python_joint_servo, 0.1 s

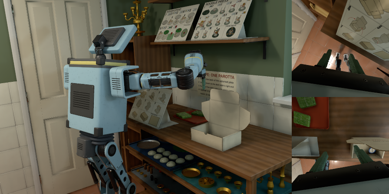R joints 99 71 -71 97 90 -104 26, 439 -456 305, 9 0 -100, -1 -100 0, 83. L joints 92 47 -81 139 75 -96 90, 334 168 207, 25 0 -97, 0 -100 0, 55. Torso joints 509. Base. Camera -1103 -1406 650, 72 66 -21, 66 -74 -7
right.servo_j([1.734, 1.242, -1.231, 1.692, 1.573, -1.818, 0.451])
right.gripper.move(0.083)
left.servo_j([1.609, 0.818, -1.407, 2.422, 1.308, -1.684, 1.570])
left.gripper.move(0.055)
torso.move(0.509)
base.move(0.000, 0.000, 0.000)

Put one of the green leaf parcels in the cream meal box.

right.servo_j([1.733, 1.244, -1.231, 1.693, 1.572, -1.817, 0.449])
left.servo_j([1.610, 0.815, -1.407, 2.421, 1.309, -1.686, 1.572])
base.move(-0.004, 0.003, 0.118)
